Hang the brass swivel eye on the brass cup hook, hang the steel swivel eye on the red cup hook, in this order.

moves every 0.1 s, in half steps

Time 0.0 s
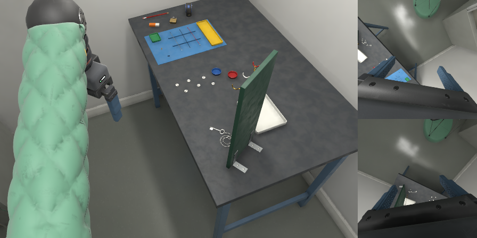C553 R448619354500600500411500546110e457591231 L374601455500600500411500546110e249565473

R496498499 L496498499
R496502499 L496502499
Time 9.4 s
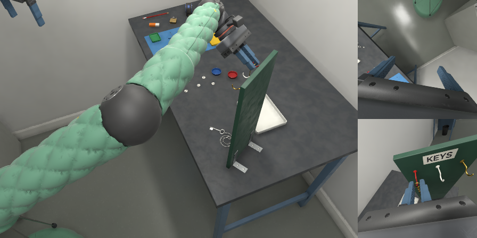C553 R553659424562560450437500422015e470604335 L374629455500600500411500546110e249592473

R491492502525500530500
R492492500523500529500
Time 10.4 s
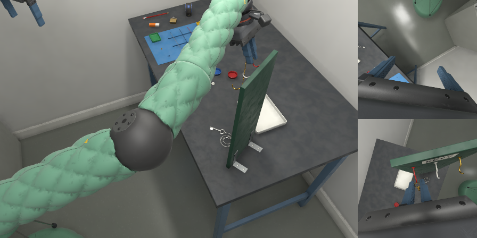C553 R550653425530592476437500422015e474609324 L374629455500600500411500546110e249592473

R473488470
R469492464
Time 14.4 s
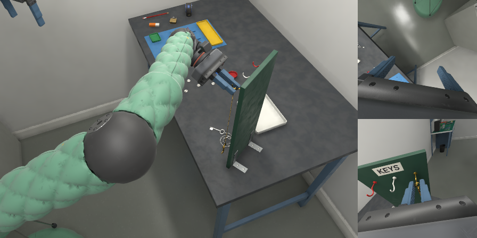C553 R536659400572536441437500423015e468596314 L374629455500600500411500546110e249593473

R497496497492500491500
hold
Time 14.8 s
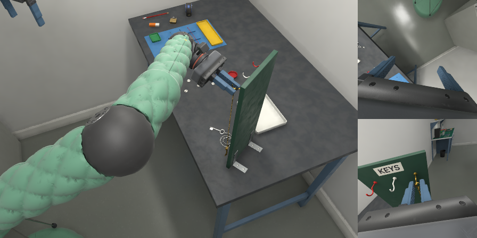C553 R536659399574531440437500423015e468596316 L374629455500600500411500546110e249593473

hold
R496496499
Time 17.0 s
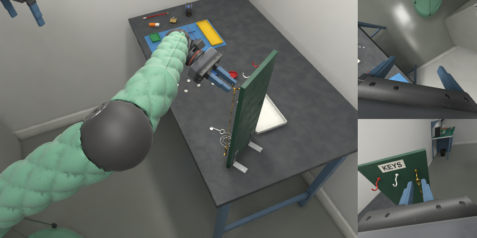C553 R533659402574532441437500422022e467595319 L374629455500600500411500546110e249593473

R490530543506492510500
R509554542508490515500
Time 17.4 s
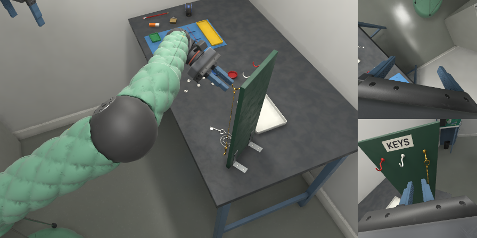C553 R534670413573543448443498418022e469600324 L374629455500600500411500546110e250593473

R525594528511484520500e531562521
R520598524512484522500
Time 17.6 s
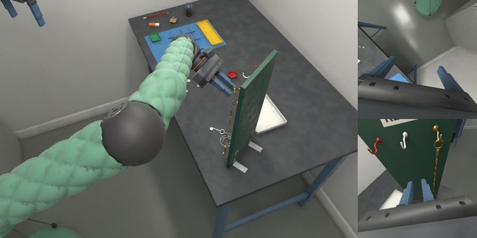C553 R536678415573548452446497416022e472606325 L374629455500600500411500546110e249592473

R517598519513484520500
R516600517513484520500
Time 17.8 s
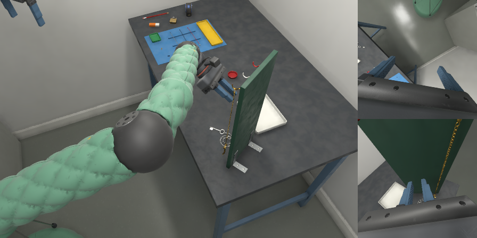C553 R539692418571558460453497412022e475611324 L374629455500600500411500546110e249592473

R513600514513484520500
R511604513513482520500
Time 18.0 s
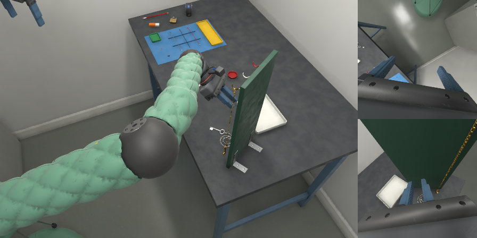C553 R541703420568565466458497409022e478616324 L373629455500600500411500546110e249592473

R509602511513482518500
R507604506513482518500e522564502
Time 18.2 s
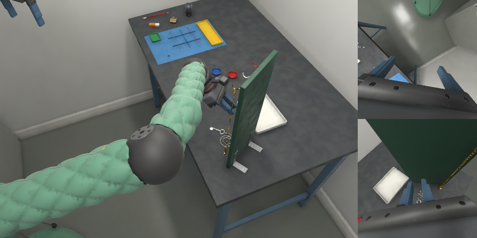C553 R542714422566571474464499407022e480621323 L374629455500600500411500546110e249592473

R505604505513482518500e516552511
R503606503513482518500e509538519
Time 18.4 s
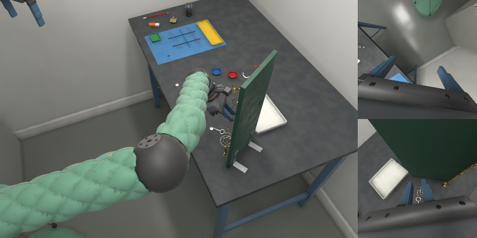C553 R543726422562576481470501405022e482627321 L374629455500600500411500546110e249593473

R503600505513482518500e504528528
R499600502512484518500e504530530
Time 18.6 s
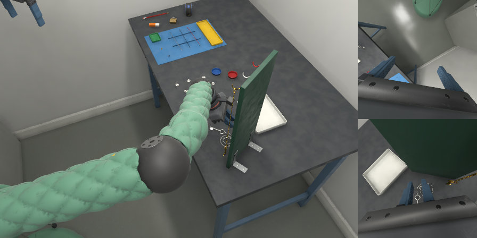C553 R544738423558581488475504403022e482629322 L374628455500600500411500546110e249593473

R499590502513486514500e507538527
R498572499509488511500e504530530
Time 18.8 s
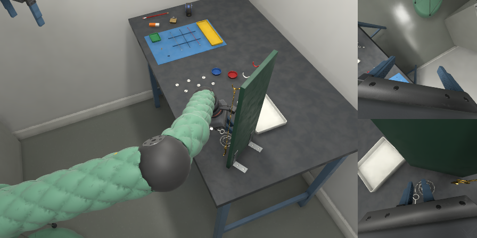C553 R544748423554584495480506402022e483631324 L373629455500600500411500546110e249593473

R499554498506492508500e498518537
R496530499e496512536
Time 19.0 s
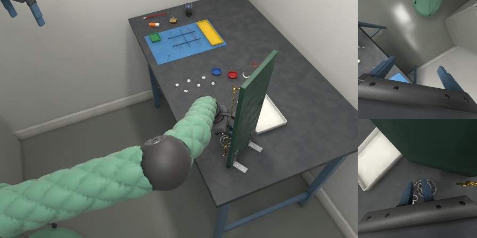C553 R544754423551586498483508402022e483632325 L374629455500600500411500546110e249593473

R496514499502498501500e499514527
hold
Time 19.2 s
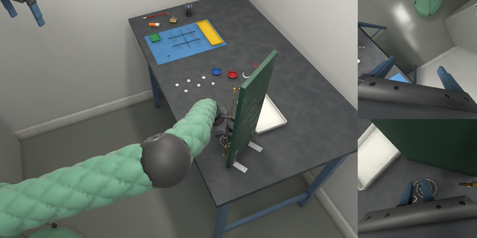C553 R544757424551586499484509402022e483632326 L374629455500600500411500546110e249593473

hold
R499496498
hold
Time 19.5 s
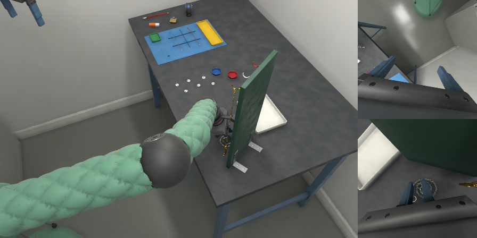C553 R544757423551586499484509402022e483632326 L374629455500600500411500546110e249593473

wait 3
R498494499
hold
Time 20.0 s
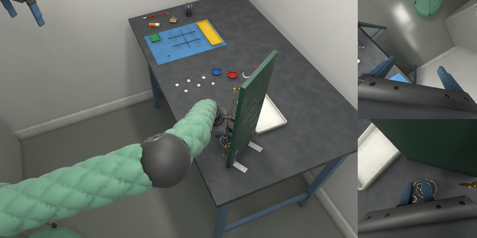C553 R545757424551586499484509402022e483632327 L374629455500600500411500546110e249593473

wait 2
R496498499500498500500
R498500499500494500500
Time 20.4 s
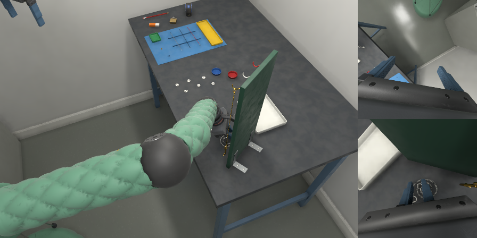C553 R544757424551586500484509402022e483633327 L374629455500600500411500546110e249593473

R498504499500492500500
R498506499500492500500
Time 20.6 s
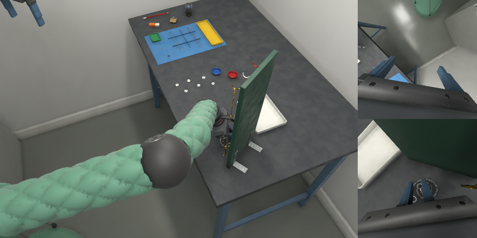C553 R545758424551586501487509401022e483633326 L374629455500600500411500546110e249593473

R498506499500492500500
R498504499500492500500
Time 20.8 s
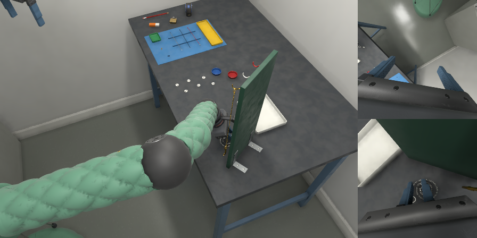C553 R545759424550586503490509401022e483634326 L374629455500600500411500546110e249593473

R499504498500492500500
R497506497
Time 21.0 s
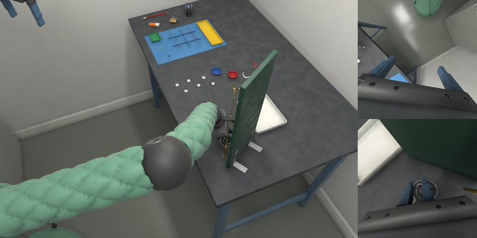C553 R545760424550586504492509401022e483634326 L374629455500600500411500546110e249593473

R496506499500498500500
R496504499
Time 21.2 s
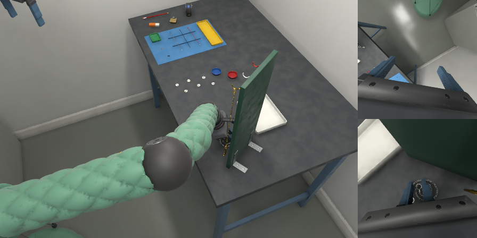C553 R545761424550586504494509401022e483635326 L374629455500600500411500546110e249593473

R498502499
R498502499
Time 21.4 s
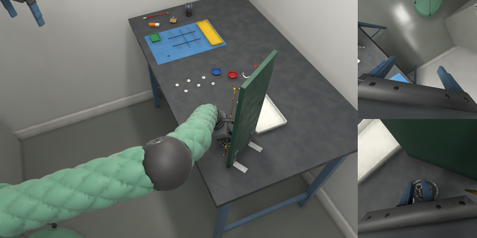C553 R545762424550586504494509401022e484635326 L374629455500600500411500546110e249593473

R496496499
hold
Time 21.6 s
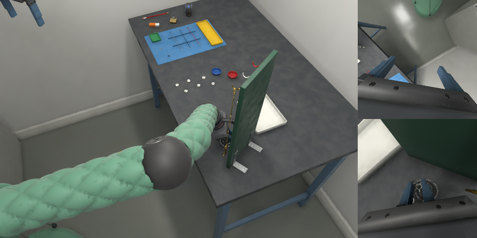C553 R545761424550586504494508401022e483635326 L373628455500600500411500546110e249593473

R499496498
hold
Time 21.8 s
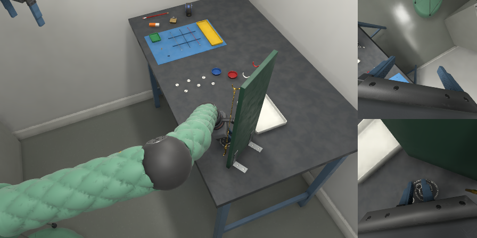C553 R545761424550586504494508401022e483635326 L374629455500600500411500546110e249593473

hold
hold
R499496498500500500488
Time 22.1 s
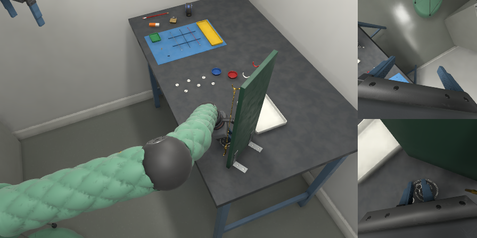C553 R545761424550586504494509401022e484635326 L374629455500600500411500546110e249593473

hold
hold
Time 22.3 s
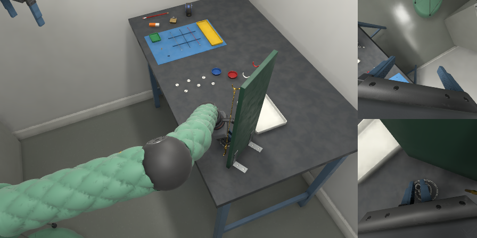C553 R545761424550587504494508401015e484635326 L374629455500600500411500546110e249593473

hold
hold
R496496499501500498493
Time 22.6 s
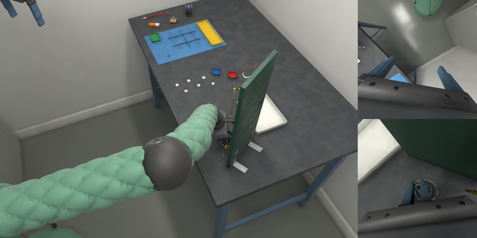C553 R545761424550587504494508401015e484635326 L374629455500600500411500546110e249593473

hold
hold
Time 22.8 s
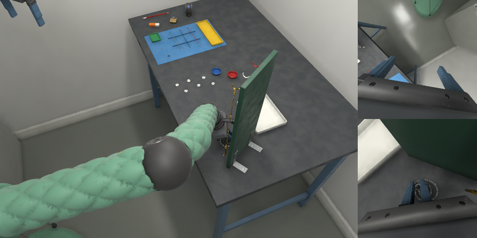C553 R545761424550586505494509401015e483635326 L374629455500600500411500546110e249593473

hold
R498490499
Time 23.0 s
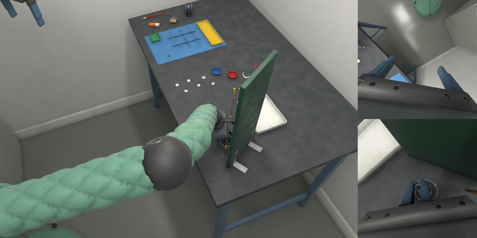C553 R545761424551586505494509401015e483635326 L374629455500600500411500546110e249593473

R498482499
R494464500
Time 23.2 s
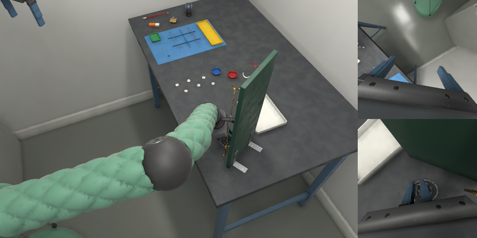C553 R545760424550586505494509401015e483634326 L374629455500600500411500546110e249593473

R491448502498502499500
R486426506497506497500
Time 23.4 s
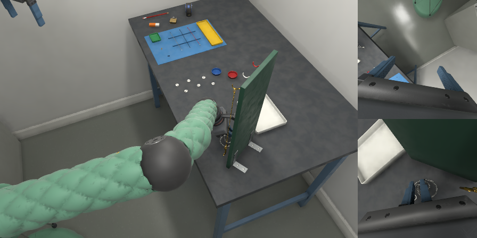C553 R544754425551586503493508401015e483632324 L374629455500600500411500546110e249593473

R480412511497508497500
R477396516495510495500
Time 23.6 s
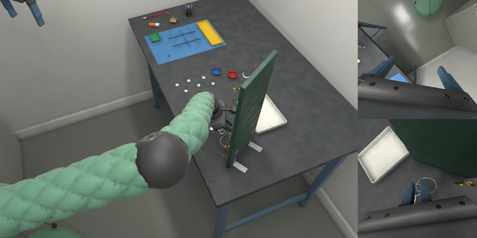C553 R542744426552585501490507401015e482627324 L373629455500600500411500546110e249593473

R477394516493512494500 L496498499
R476392518493514494500
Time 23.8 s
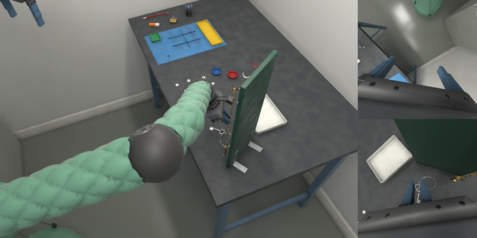C553 R540733428554584497486505401015e480621325 L373629455500600500411500546110e249593473

R477388516493514494500
R480390513493512494500
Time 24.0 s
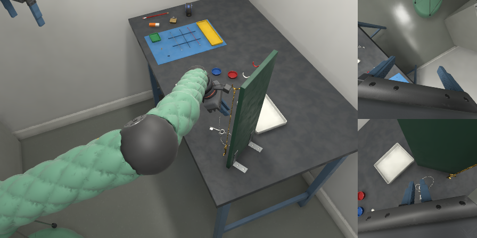C553 R538724430555583493482504402015e477615326 L374629455500600500411500546110e249593473

R480390513494512492500
R482390512494512492500
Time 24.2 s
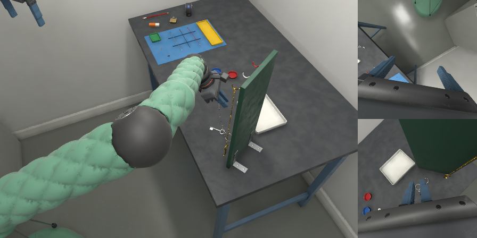C553 R536710432557581488477502403015e474609327 L374629455500600500411500546110e249593473

R483390510494512492500
R485388508494512492500e480474528
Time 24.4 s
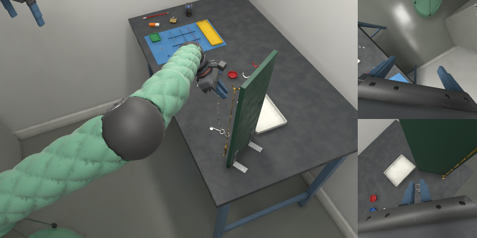C553 R534699433559579484473501404015e471604328 L373629455500600500411500546110e249593473

R485388508496514493500e493494519
R488388505496514493500e492494521
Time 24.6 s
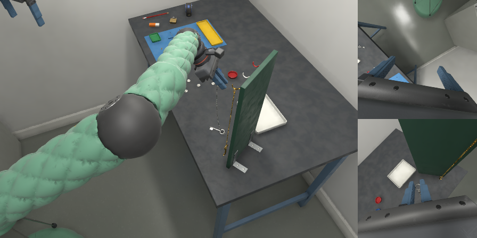C553 R533687434560578480468500405015e470602327 L373629455500600500411500546110e249593473

R491388504494512492500e484484529
R491390504494512492500e490494526
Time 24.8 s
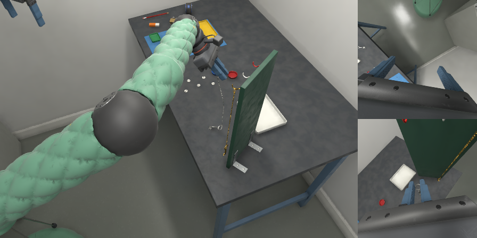C553 R532676434561575476464499407015e468599328 L374629455500600500411500546110e249593473

R493390502494512490500e490494528
R501406496494512490500e486488534
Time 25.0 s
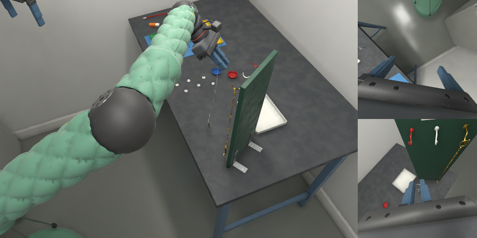C553 R532665434562573472460499408015e467598328 L374629455500600500411500546110e249593473

R506424493494512490500
R515446490494512490500
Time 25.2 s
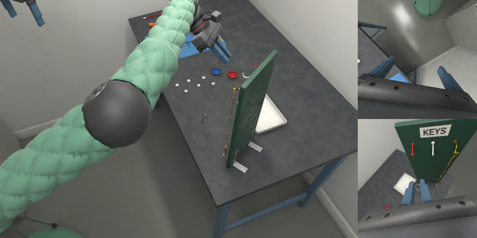C553 R533659434563571468457498410015e466595329 L373629455500600500411500546110e249592473

R522464488494512490500
R529478485494512490500
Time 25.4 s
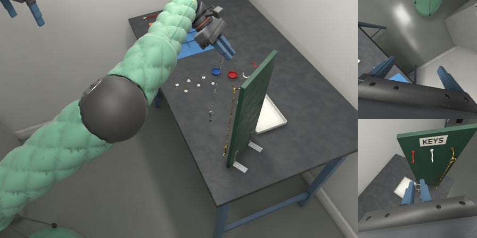C553 R536656433564568464453498412015e464594331 L373629455500600500411500546110e249592473

R530484483494510490500
R530486483494510490500
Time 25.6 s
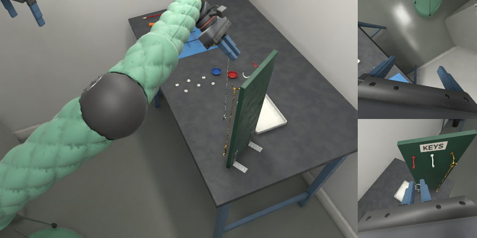C553 R539654431564565460449498414015e464594333 L374629455500600500411500546110e249592473

R528482483496510491500
R528484483496510491500
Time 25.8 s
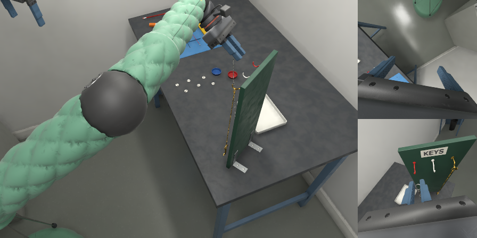C553 R544653429565562456445498416015e464594334 L374629455500600500411500546110e249592473

R528484483494510490500
R528486483494510490500
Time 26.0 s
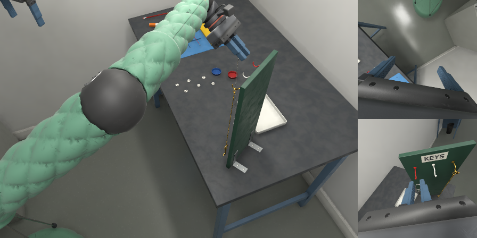C553 R547652427565559452442498419015e463594336 L373629455500600500411500546110e249592473

R527486485496510491500
R522490488496508491500
